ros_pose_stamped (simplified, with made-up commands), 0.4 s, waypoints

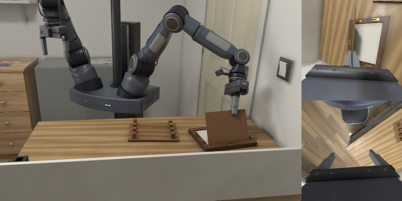R 370 -77 308, 0 0 -100, 0 100 0, 110. L 242 697 125, 51 7 -86, -70 -55 -45, 2. Base. Camera 1299 786 547, -86 -37 -35, -40 92 2
right_pose: {position: {x: 0.3695, y: -0.0768, z: 0.3084}, orientation: {x: 0.000, y: -1.000, z: 0.001, w: 0.001}}
right_gripper: {position: 0.1100}
left_pose: {position: {x: 0.2416, y: 0.6971, z: 0.1250}, orientation: {x: -0.854, y: 0.447, z: -0.216, w: 0.153}}
left_gripper: {position: 0.0021}
base: {forward: 0.0000, left: 0.0000, turn_left: 0.000}

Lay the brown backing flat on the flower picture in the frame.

right_pose: {position: {x: 0.3694, y: -0.0768, z: 0.3085}, orientation: {x: 0.000, y: -1.000, z: 0.000, w: 0.000}}
left_pose: {position: {x: 0.2314, y: 0.6878, z: 0.1157}, orientation: {x: -0.840, y: 0.448, z: -0.234, w: 0.200}}
left_gripper: {position: 0.0341}
